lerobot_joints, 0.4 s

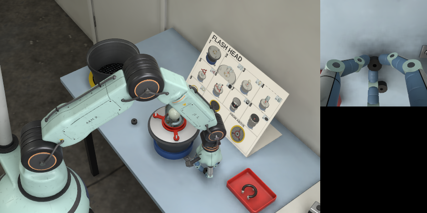R joints 21 44 95 4 34 -85, 474 -195 20, -1 0 -100, 49 87 -1, 18, tips 0 -16 146, 16 9 146, -15 8 146. Torso joints 271. Base. Camera -181 -851 1408, 37 55 -75, 83 -56 0
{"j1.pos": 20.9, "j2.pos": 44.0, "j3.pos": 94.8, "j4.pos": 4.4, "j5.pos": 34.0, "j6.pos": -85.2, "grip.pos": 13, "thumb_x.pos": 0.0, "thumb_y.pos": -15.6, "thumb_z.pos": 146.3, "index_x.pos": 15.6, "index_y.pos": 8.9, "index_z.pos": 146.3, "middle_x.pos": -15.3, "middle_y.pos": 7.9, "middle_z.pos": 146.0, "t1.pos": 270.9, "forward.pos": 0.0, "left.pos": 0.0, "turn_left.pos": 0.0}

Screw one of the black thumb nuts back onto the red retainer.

{"j1.pos": 21.2, "j2.pos": 36.4, "j3.pos": 95.7, "j4.pos": 3.9, "j5.pos": 40.8, "j6.pos": -84.8, "grip.pos": 2, "thumb_x.pos": 0.0, "thumb_y.pos": -3.4, "thumb_z.pos": 140.4, "index_x.pos": -0.2, "index_y.pos": -0.6, "index_z.pos": 137.2, "middle_x.pos": -0.3, "middle_y.pos": 0.4, "middle_z.pos": 138.1, "t1.pos": 270.9, "forward.pos": 0.2, "left.pos": 0.0, "turn_left.pos": 0.0}
